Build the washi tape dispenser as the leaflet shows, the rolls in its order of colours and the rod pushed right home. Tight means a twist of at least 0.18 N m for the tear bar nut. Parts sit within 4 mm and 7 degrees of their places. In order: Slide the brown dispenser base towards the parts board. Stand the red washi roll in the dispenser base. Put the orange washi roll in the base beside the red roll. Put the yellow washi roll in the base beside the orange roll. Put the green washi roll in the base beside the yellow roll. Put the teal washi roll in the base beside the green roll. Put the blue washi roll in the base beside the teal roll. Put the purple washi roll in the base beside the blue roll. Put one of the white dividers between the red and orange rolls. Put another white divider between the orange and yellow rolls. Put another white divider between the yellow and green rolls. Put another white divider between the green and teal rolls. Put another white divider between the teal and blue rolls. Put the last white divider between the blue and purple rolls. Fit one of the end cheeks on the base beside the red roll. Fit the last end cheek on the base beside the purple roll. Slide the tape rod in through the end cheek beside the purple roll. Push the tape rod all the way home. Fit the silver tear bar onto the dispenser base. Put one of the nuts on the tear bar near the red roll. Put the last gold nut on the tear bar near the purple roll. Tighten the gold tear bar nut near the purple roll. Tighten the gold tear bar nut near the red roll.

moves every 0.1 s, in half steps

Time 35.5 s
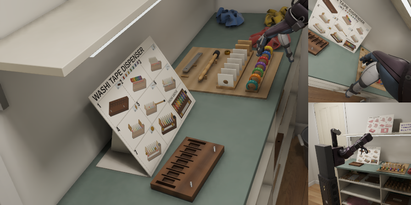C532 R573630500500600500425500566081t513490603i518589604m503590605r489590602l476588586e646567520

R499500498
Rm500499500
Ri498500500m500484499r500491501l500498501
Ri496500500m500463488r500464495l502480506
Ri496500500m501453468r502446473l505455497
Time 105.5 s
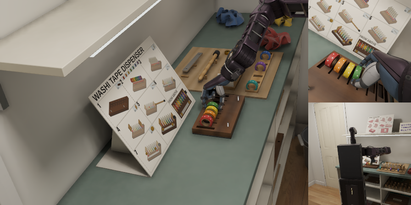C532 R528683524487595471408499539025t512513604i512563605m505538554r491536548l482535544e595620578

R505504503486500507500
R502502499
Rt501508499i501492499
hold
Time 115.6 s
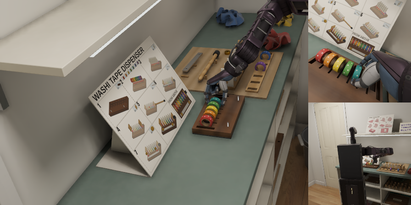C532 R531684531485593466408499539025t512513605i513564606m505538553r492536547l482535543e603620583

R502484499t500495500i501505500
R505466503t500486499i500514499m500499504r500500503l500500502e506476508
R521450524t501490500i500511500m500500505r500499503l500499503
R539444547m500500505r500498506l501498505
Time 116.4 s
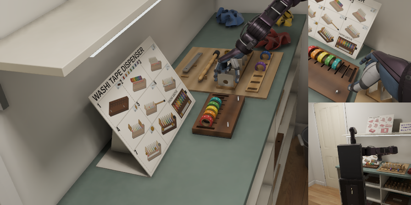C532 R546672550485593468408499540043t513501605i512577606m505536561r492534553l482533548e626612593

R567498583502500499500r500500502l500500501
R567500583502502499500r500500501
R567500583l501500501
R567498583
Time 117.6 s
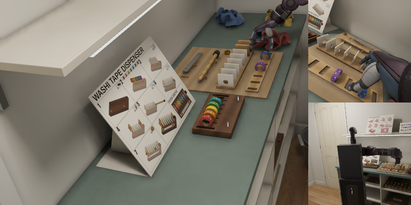C532 R590672606486595471409500542043t513501605i512577606m505536562r492534555l482533550e676607587

R539514547e512520493
R519522521
R505518505
hold
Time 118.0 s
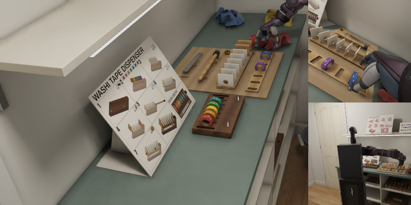C532 R596675613486595471409500542043t513501605i512577606m505536562r492534555l482533550e677610586

hold
R499498498
hold
hold
hold
R497498497
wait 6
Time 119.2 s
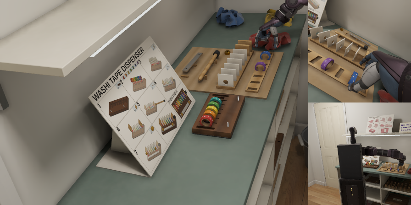C532 R595675613486595471409500542043t513501605i512577606m505536562r492534555l482533550e677610586

R498510500t500511500i500490500
R498522500500502498500i500489500
R498536500t500510500i500490500
R498544500t500508500i500496500
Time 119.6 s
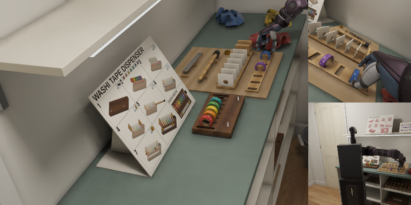C532 R595681613487595471410500543027t513512605i512566606m505536562r492534555l482533550e676611587

R498538500t500507500i500495500
R499528498t500499499i501495499
R499514498t500504499i501490498m500500498r500500499l500500499
Rt500507499i501490498m500500497r500500497l500500498
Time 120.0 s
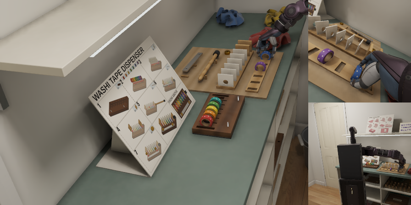C532 R595686613487595472410500543025t513512604i513562605m505536561r492534555l482533549e673613588

Rt501512499i501490499
Rt501513498i501490498m500500497l500500498
Rt501515498i501488498m500500497r500500498l500500498
Rt500515497i501486497r500500498
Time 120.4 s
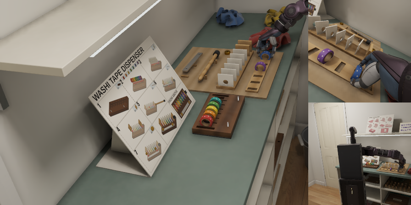C532 R595686613487595472410500543024t513513604i513562605m505536558r492534552l482533547e673613588

R499498498t501516497i502485497m500500497r500500498l500500498
R499492498
R499482498m500500497r500500498l500501498
R499474498
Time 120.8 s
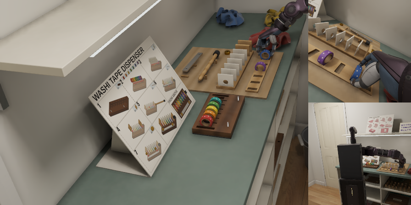C532 R595684613487595472410500543023t513513604i513562605m505536554r492534550l482534544e674612588

R499466496
R494460490m500501499r499501498l500501499
R478448472502500499500
R459442450504500499500
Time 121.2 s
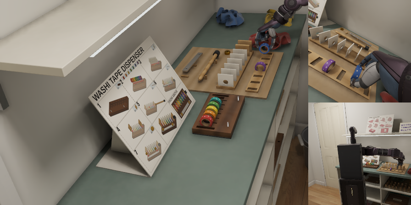C532 R592674609487595473410500543024t513513604i513562605m505537553r491535548l482535543e676608587

R442458429505500497500e479476509
R431480416507498496500
R427492413507498496500
R429494414507498498500r500501499
